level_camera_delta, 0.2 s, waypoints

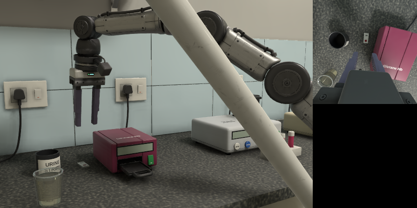R -186 148 782, -9 99 14, 81 0 58, 34. Camera 285, 0 13 99, 100 0 0

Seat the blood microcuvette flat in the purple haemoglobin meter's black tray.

R485545516500500501500
